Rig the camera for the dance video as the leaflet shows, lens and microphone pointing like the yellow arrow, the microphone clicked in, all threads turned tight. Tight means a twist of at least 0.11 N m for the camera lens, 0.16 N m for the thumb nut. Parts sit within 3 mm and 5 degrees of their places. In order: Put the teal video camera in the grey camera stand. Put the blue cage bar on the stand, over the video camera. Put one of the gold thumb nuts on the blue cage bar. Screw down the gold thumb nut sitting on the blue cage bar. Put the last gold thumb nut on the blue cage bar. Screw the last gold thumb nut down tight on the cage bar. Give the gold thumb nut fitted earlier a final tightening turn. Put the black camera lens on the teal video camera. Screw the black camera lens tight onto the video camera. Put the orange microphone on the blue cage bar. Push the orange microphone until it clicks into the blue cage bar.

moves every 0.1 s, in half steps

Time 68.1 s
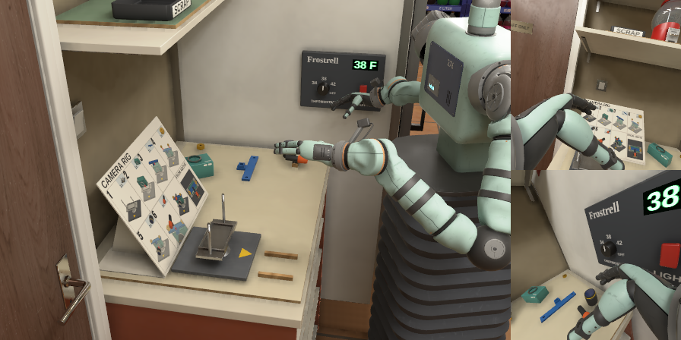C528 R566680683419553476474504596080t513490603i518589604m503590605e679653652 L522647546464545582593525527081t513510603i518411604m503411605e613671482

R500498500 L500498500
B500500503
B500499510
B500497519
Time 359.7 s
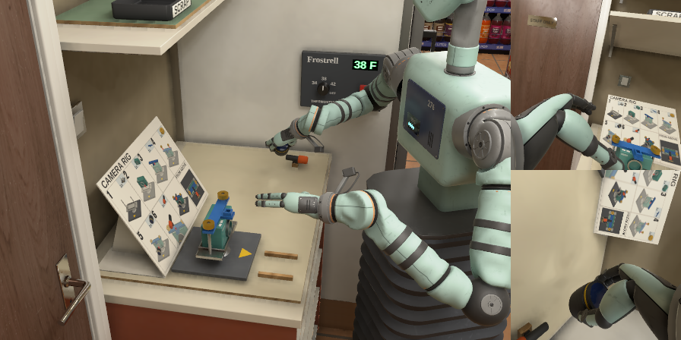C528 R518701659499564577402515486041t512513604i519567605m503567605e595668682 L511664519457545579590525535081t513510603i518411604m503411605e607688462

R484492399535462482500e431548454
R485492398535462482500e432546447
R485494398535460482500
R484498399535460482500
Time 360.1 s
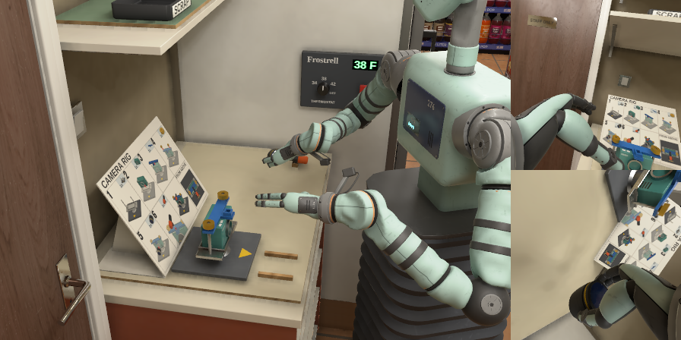C528 R514699636481541589413535465041t512513604i519567605m503567605e580678670 L511664519457545579590525535081t513510603i518411604m503411605e607687462

R486500401535460482500
R487500402535460482500
R487502402535462482500e441516436
R488502405535462482500e440508438
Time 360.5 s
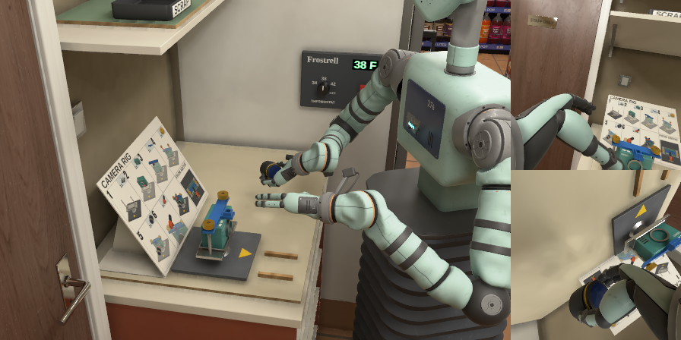C528 R509700614458520589432557455041t513513604i519567605m503567605e567684655 L511664519457545579590525535081t513510603i518411604m503411605e607687462

R488504407536460481500
R488506410535460482500
R487506412535460482500
R489506416535460482500
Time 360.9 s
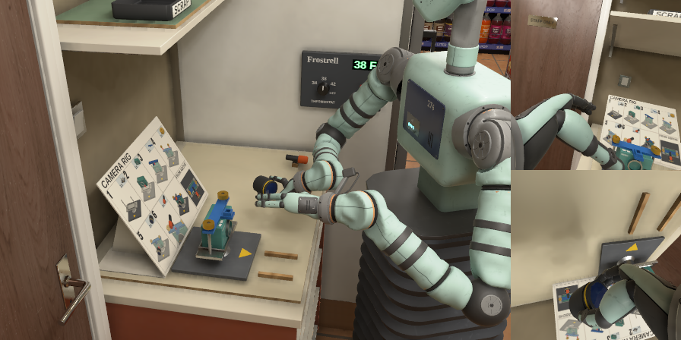C528 R505701593434504575455578457041t512513604i519567605m503567605e555684642 L511664519457545579590525535081t513510603i518411604m503411605e607688462

R489508419535460482500e446478446
R489510421535462482500e446472449
R490512427535462482500
R489512431536460481500
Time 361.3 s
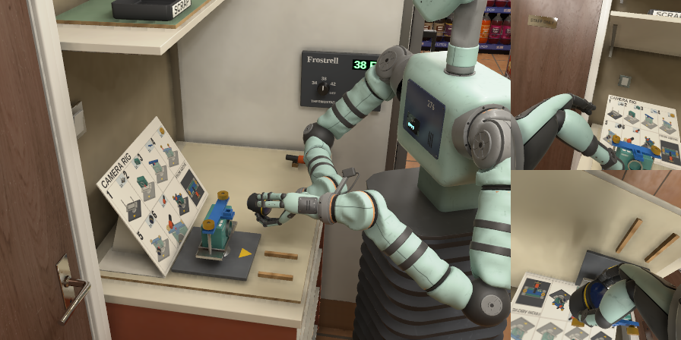C528 R502704575415496552478593472041t512513604i519567605m503567605e544679630 L511664518457545579590525535081t513510603i518411604m503411605e607687462

R491514436536460481500
R491514441534460481500
R491514448532462483500
R482518465527472486500
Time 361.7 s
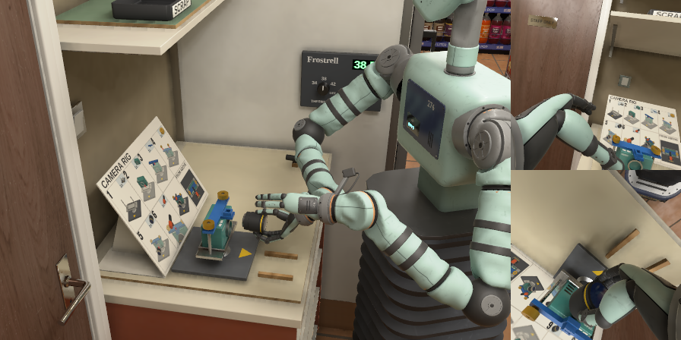C528 R499708561403497525496600494041t512513604i519567605m503567605e536671620 L511664518457545579590525535081t513510603i518411604m503411605e607687462

R475518480518480491500
R474516494
R479512504501498498500
R491506505
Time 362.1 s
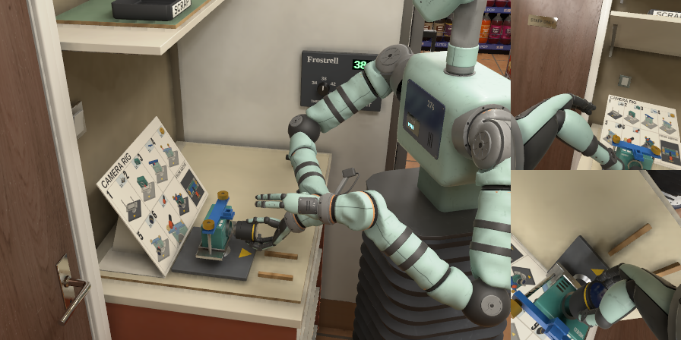C528 R494712560402499518499600500041t512513604i519567605m503567605e532667617 L511664518458545579590525535081t513510603i518411604m503411605e607687462

R497498503
hold
hold
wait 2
R503498503
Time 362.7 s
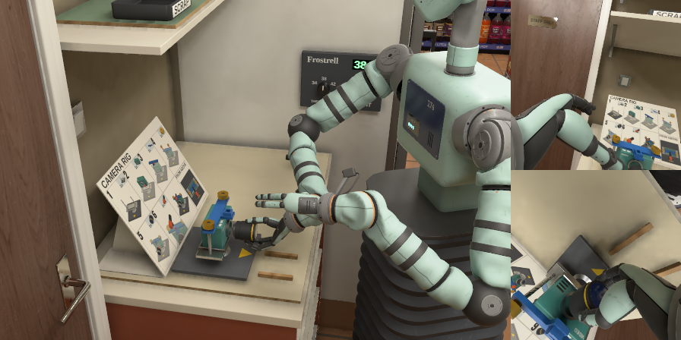C528 R493712560402499518499600500041t512513604i519567605m503567605e532667617 L511664518458545579590525535081t513510603i518411604m503411605e607687462

R503498505
hold
R503496503
hold
hold
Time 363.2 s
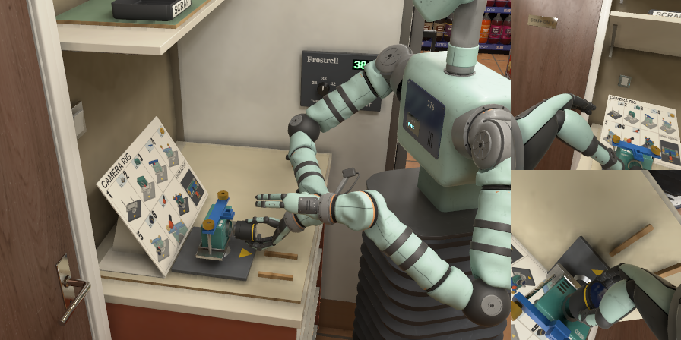C528 R494712560402499518499600500041t512513604i519567605m503567605e532667618 L511664518458545579590525535081t513510603i518411604m503411605e607687462

R499496502
R495494503
R493494505
R493496505
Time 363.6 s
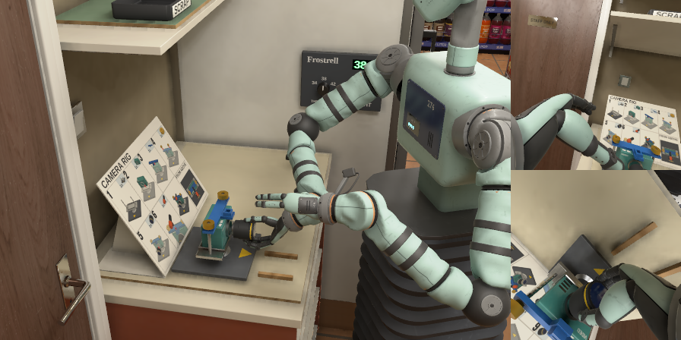C528 R492712561402499518499600500041t512513604i519567605m503567605e532666618 L511664518458545579590525535081t513510603i518411604m503411605e607687462

R492496504
R489496504
R491496505
R492496504t503534489i498477495m502485497
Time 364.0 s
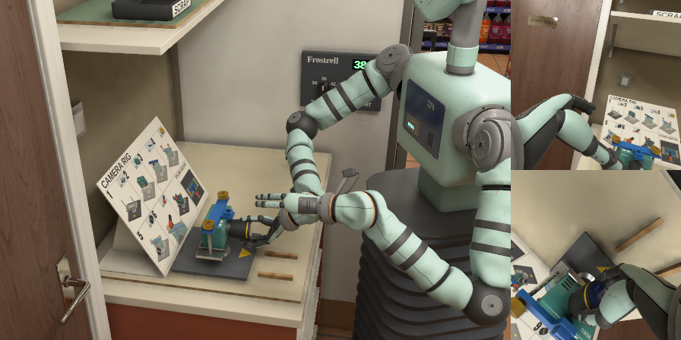C528 R490712561402499518499600500041t512513604i519567605m503567605e531665618 L511664518458545579590525535081t513510603i518411604m503411605e607687462

hold
hold
hold
R499496502494500501500
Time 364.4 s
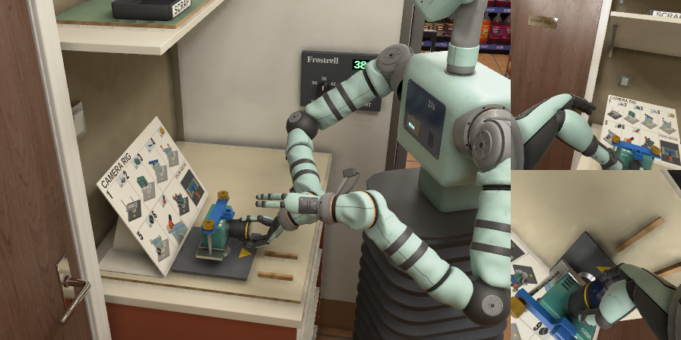C528 R490712561402499518499600499042t513513604i518567605m504568606e531665618 L511664518458544579590525535081t513510603i518411604m503411605e607687462

R499496502487500503500e494492508
R499498502477500507500
R499498502462500508500
R497496503436500512500
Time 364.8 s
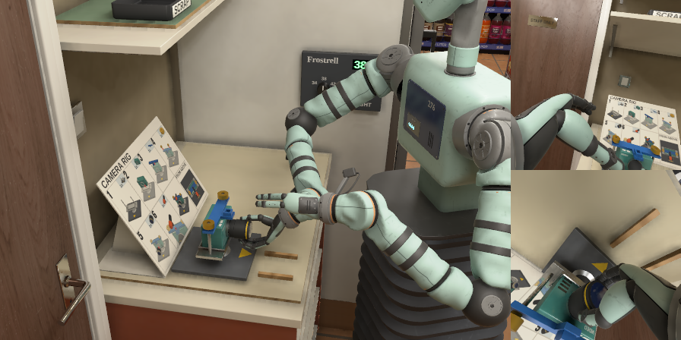C528 R490712561402499519494597476042t513513604i518567605m504567606e530664622 L511664518458544579590525535081t513510603i518411604m503411605e607688462

R497496503411500518500
R499496502401498520500e520510568
R497496503398498520500
R499496502398498520500e539532550
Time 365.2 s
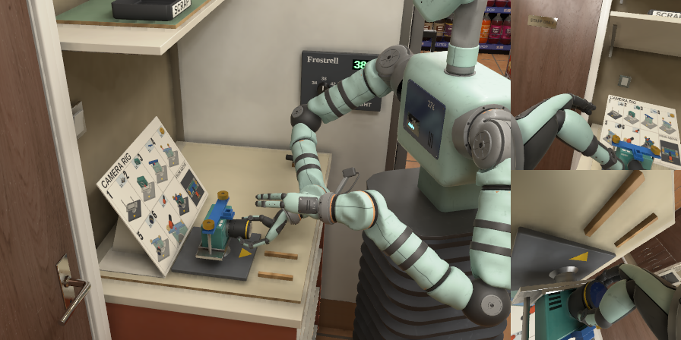C528 R489712561402499520483553417042t513513604i518568605m504568606e535667636 L511664519458545579590525535081t513510603i518411604m503411605e607687462

R500496503407498519500
R500496503441496512500
hold
hold
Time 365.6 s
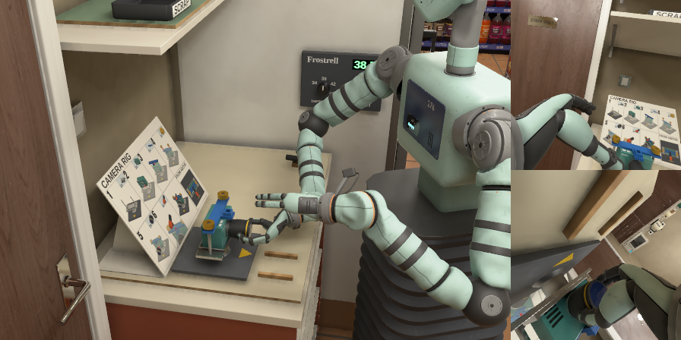C528 R489712561402499519482520404042t514513604i518568606m504568606e541673640 L511664518458545579590525535081t513510603i518411604m503411605e607688462

hold
R499494502502500501500t501518496i499488498m500492498
R499494502503500500500t500499500i500499500m500499500
R500496503506500499500i500501500m500501500
R500496503515500497500t499499500i500502500m500502500
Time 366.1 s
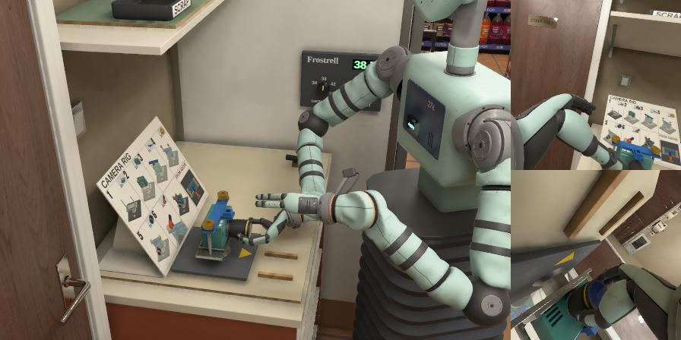C528 R489712561402499519481522404045t514511604i519569606m504569606e541673640 L511664518458544579590525535081t513510603i518411604m503411605e607688462

R500496503546500491500t499499500i500502500m500502500e473472488
R500496503577500485500t499498500i500502500m500503500
R502498501589502482500t499491500i500508500m500508500e460466460
R502498501592502482500t499493500i499508500m500507499
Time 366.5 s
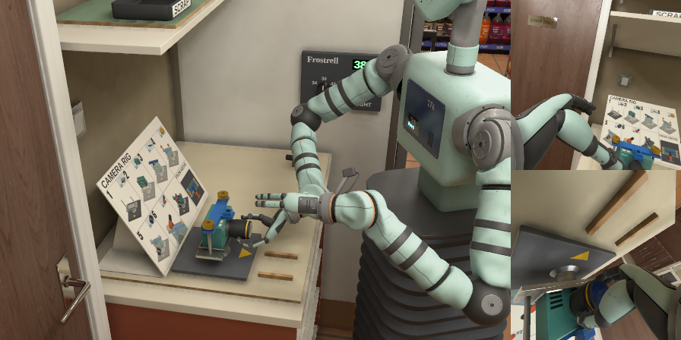C528 R489712562402498519485567427052t513509604i519573606m504573606e534666635 L511664519458545579590525535081t513510603i518411604m503411605e607687462

R503496500595502482500i499505500m500504499
R504496498595502482500t500499500i499499500m500499500
R503496500593502481500i500496500m499497500e492498421
R503496500593502481500
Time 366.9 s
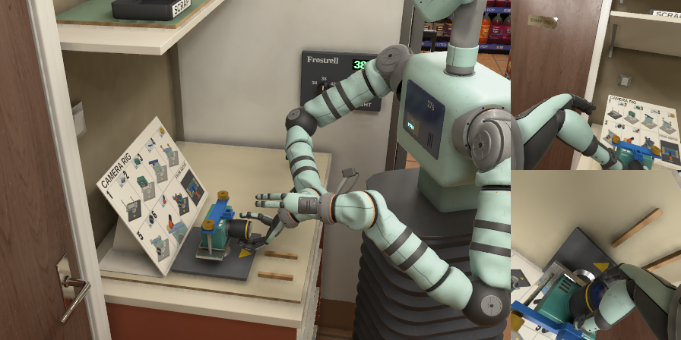C528 R489712562402499518497600491060t513504604i518577606m504576606e531664621 L511664519458545579590525535081t513510603i518411604m503411605e607688462

R503496500592502482500
R503498500594504483500i500499500
R503498500594504483500
R503496500585502484500
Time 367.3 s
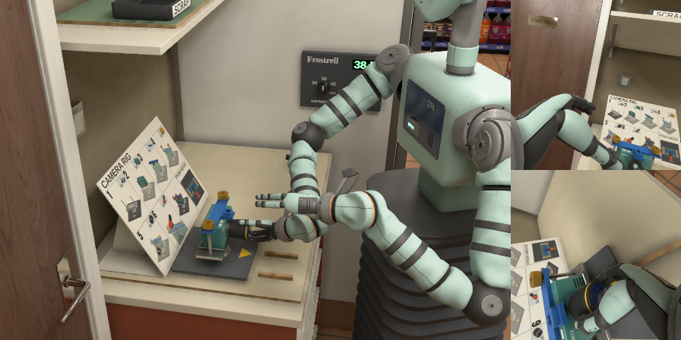C528 R489712561402499519510580558058t513504604i518575606m503574605e535668603 L511664518458545579590525535081t513510603i518411604m503411605e607688462

R504496501552500491500
R503498503517500498500
hold
hold
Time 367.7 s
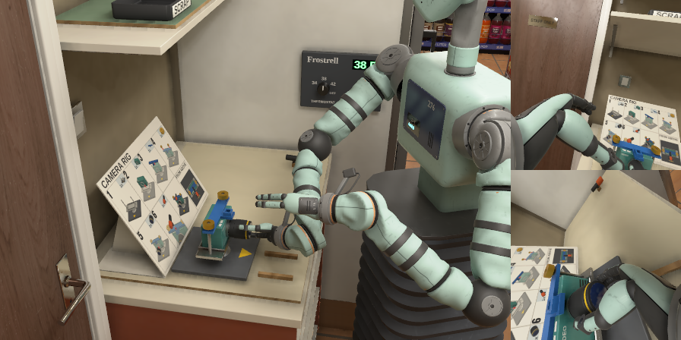C528 R489712561402499518513564576058t513504604i518575606m503574605e538670598 L511664518458544579590525535081t513510603i518411604m503411605e607688462

R503496503497502500500t500503500i500499500m500497500
R504496501496502499500t500508500i500493500m500492500
R504496498494502501500t500512500i500489500m500489500
R504496498487502503500i500490500m500495500
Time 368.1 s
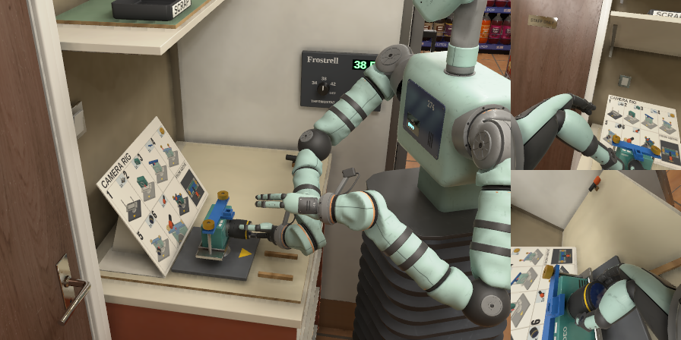C528 R489712561402499520515566574046t513510605i518569606m503568606e538670598 L511664518458544579590525535081t513510603i518411604m503411605e607687462

R504496501455502507500t500499500i500501500m500499500
R503496503422500516500t500506499i499496499m500497499e466478560
R503496503408500521500t501515497i499490498m501493498
R502496501407500519500t501522496i499485498m501491498
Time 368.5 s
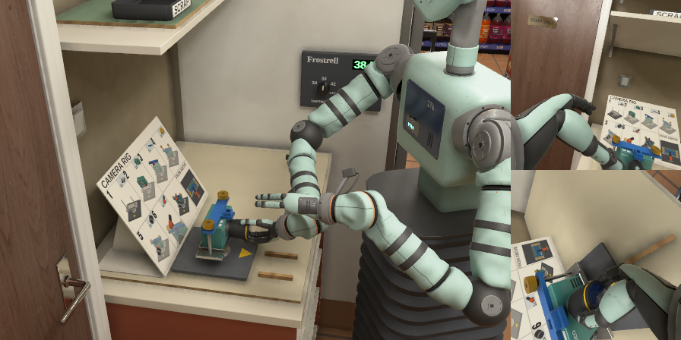C528 R490712561402499521506594533044t513512604i518568605m503568606e533666609 L511664518458544579590525535081t513510603i518411604m503411605e607687462

R502496501408498518500
R502496501407498519500t501521496i499484498m500489498
R503496500407500519500
R503496500408500521500e510502567
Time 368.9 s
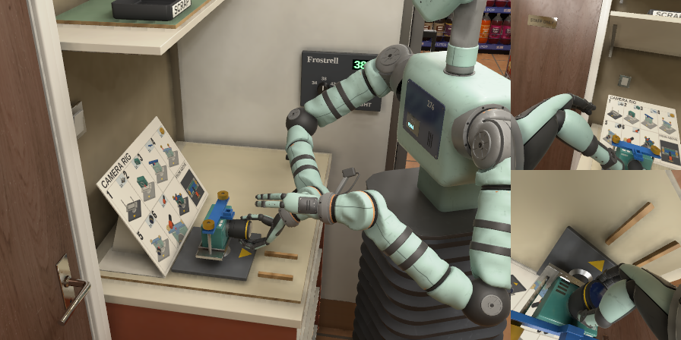C528 R490712561402500521492592462042t513513604i518568606m503568606e532665626 L511664519458545579590525535081t513510603i518411604m503411605e607687462

R502496501408500521500
R503496500407498519500
R503494500408498521500e537530543
R502496501414500520500
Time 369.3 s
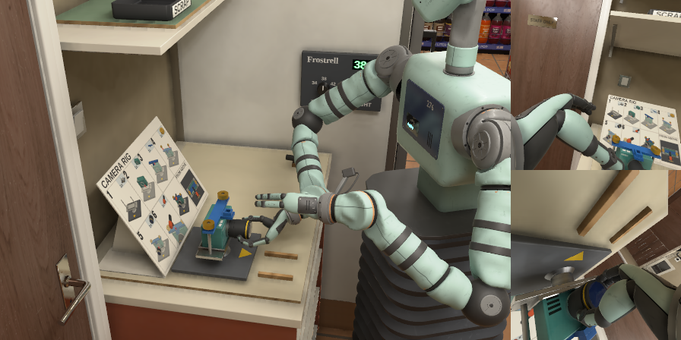C528 R490712561402501521482543412042t515513604i518568606m503567606e538670638 L510664519458545579590525535081t513510603i518411604m503411605e607688462

R503496500447500514500
R504496501482498506500
Rt497522495
hold
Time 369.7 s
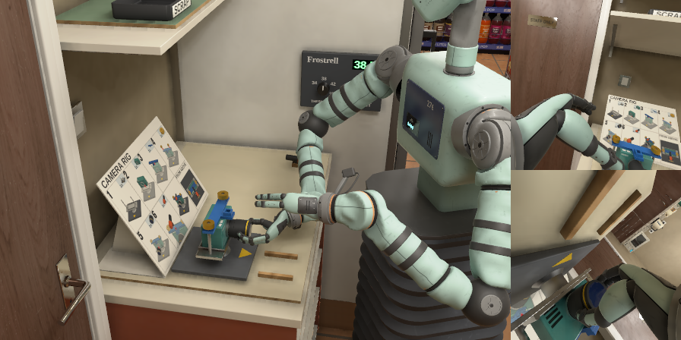C528 R490712561402500520481519404042t515512604i518568606m503567606e542673640 L510664519458545579590525535081t513510603i518411604m503411605e607687462

Rt498516497i500488498m501493498
R503494500504502501500t499506500i500496500m500498500
R503494500507502501500t500499500i500501500m500501500
R503496500508500499500t500499500i499501500m500501500
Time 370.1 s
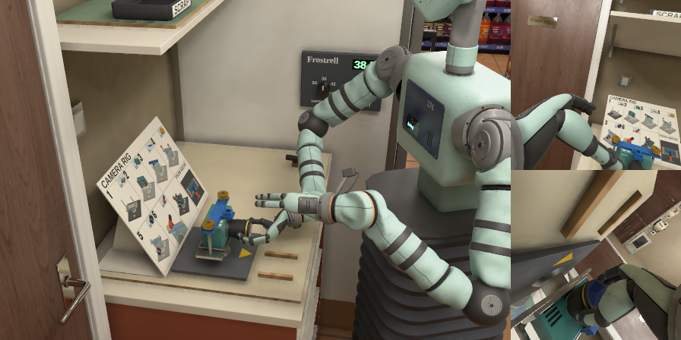C528 R490712561402500520480522404045t516511605i518569606m503568606e541673640 L511664519458545579590525535081t513510603i518411604m503411605e607687462

R502496501515500497500t500498500i499502500m500502500
R500496503546502491500t500498500i500502500m500503500e473476486
R500498503577502485500t499494500i500505500m500506500
R500498500590500481500t498494500i500506500
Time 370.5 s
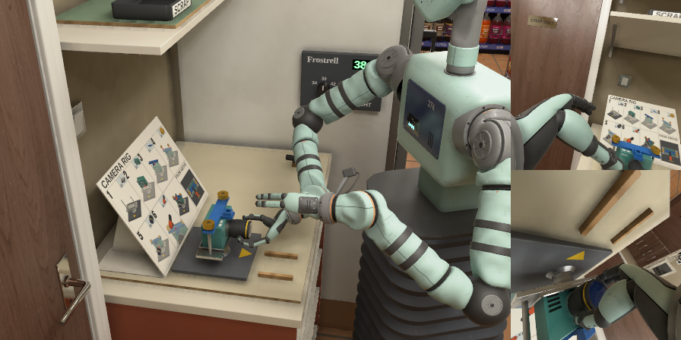C528 R490712561402499520483561422053t515507605i518573606m503572606e536668637 L511664519458545579590525535081t513510603i518411604m503411605e607688462

R501498498595500479500t498496500e467474445
R502498501593502481500t498498500i500501500
R502496501593502481500i500498500
R502496501593502481500e494500422
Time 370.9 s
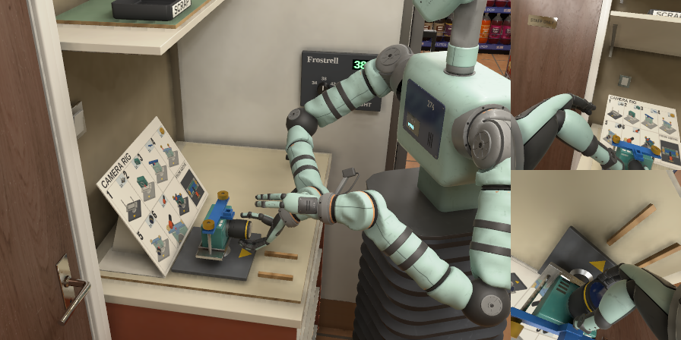C528 R490712561402500520496598482058t513504605i518575606m503574606e531665624 L511664519458545579590525535081t513510603i518411604m503411605e607687462

R503496500593502481500
R502496501593502481500
R502496501593502481500
R502496501592502482500
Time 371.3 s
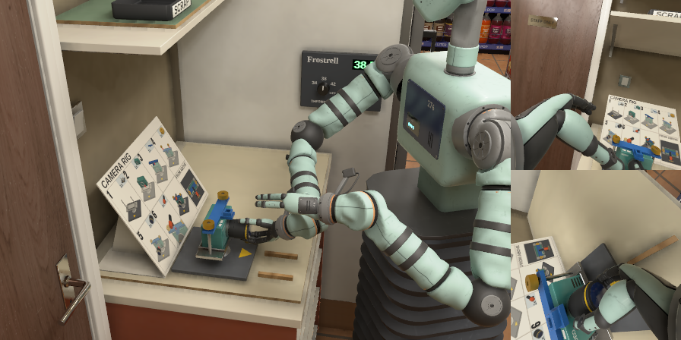C528 R489712561402500520510585551058t513504605i518574606m503574606e534667607 L511664518458545579590525535081t513510603i518411604m503411605e607687462

R504498501586502483500
R504498501553502489500
hold
R502496504502500501500
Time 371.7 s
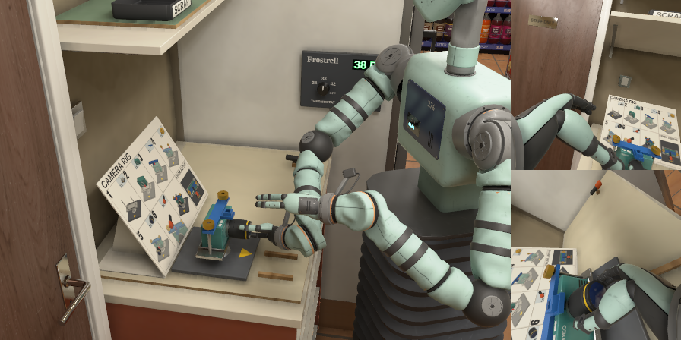C528 R490712561402500520516563576058t513504605i518574606m503574606e539670597 L511664518458544579590525535081t513510603i518411604m503411605e607687462

hold
hold
R502498501497500500500t499502500m500497500
R504498501494500501500t499507500i500494500m500492500
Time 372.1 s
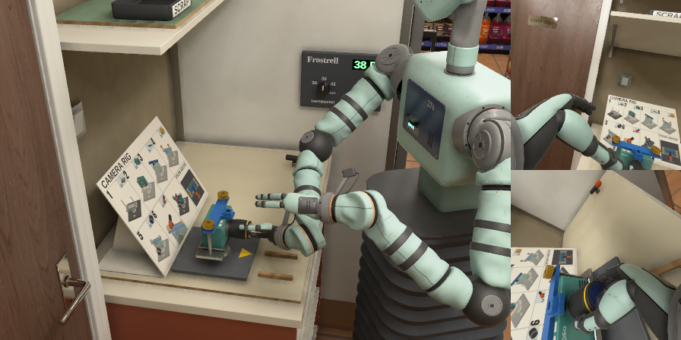C528 R490712561402500520516564575056t513505605i518574606m503573606e539670597 L511664518458544579590525535081t513510603i518411604m503411605e607687462

R503498503493500502500t500511500i500490500m500489500
R503498503487500503500t500510500m500494500
R502498501457500509500t500503499i500497499m500499499
R502498501424500518500t500503500m500497499e465478559
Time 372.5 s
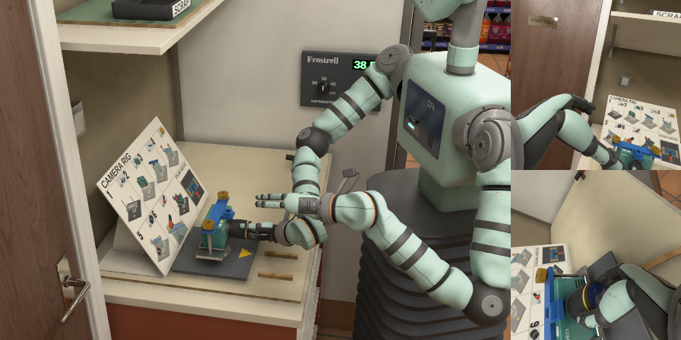C528 R490712561402500521512581557045t513510605i518568606m503568606e537669601 L511664518458544579590525535081t513510603i518411604m503411605e607687462

R503498503410500519500t501511499i500493499m501494499
R502498501407500519500t501520497i499487498m501491498
R502496501407500519500t502522496i499486498
R502496501407498519500t502523496i499485498m500490498
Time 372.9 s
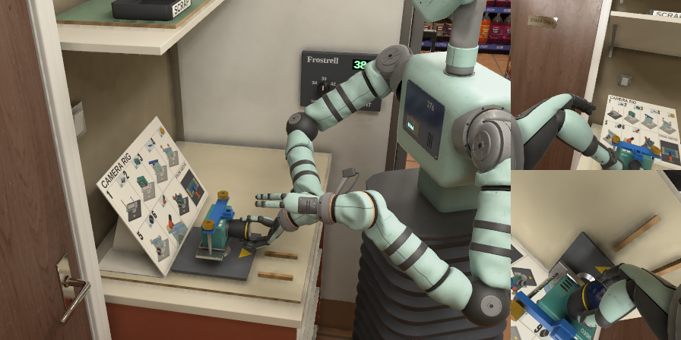C528 R490712561402500521497599489042t513512605i518567605m504567606e531665618 L511664519458544579590525535081t513510603i518411604m503411605e607688462

R502496501407498519500
R502496501407500519500e511500569
R502496501407500519500t501522495
R502498501408500521500
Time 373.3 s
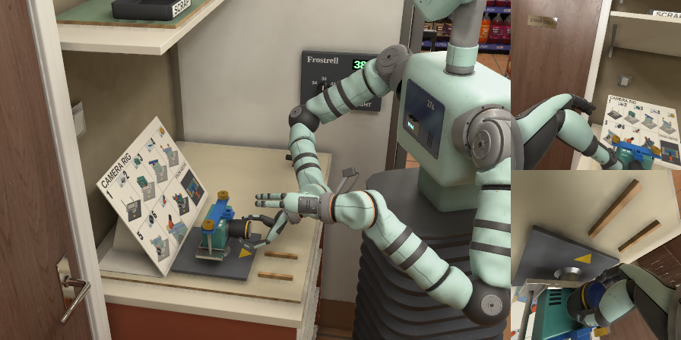C528 R490712561402501521485566427042t514512605i518567605m503566606e534666633 L511664519458545579590525535081t513510603i518411604m503411605e607687462

R502498501408500521500e537532543
R503498503414498520500
R503498503447498514500
hold
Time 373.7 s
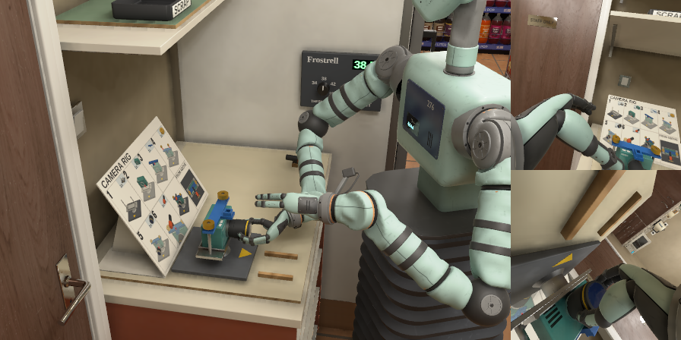C528 R490712561402500520481521404042t514512605i518567606m503566606e541673640 L510664519458545579590525535081t513510603i518411604m503411605e607687462

hold
hold
Rt500511499i500492499m500495499
R502496501503500500500t499500500i501500500m500499500
R502496501507500498500t500499500i500501500m500501500
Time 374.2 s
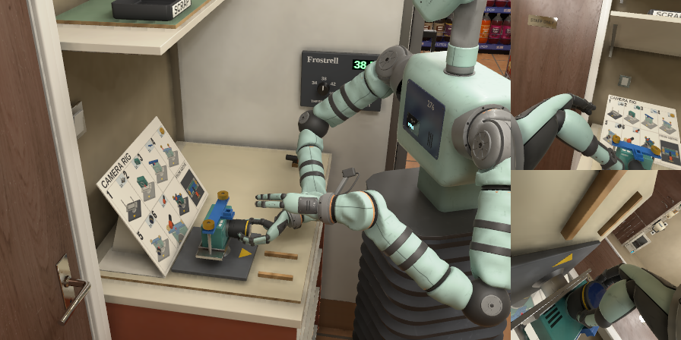C528 R490712561402500520481522404043t514511605i519568606m503567606e541673640 L511664519458545579590525535081t513510603i518411604m503411605e607687462

R503496503515502497500t500499500i500502500m500502500
R502498501546502491500t500498500i499502500m500502500e475478487
R502498501577500485500t500497500i500502500m500503500
R502498501590500481500t499494500i500506500m501507500e462468458
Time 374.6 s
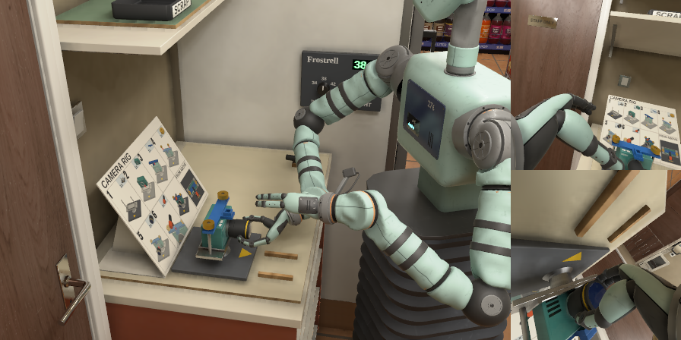C528 R490712561402499520483554417048t514509605i518571606m503570606e537669637 L511664519458545579590525535081t513510603i518411604m503411605e607688462

R500496500593502481500m501505500
R500496500593502481500i500503500m501503499
R503496500593500481500i499500500e486492429
R503496500593502481500
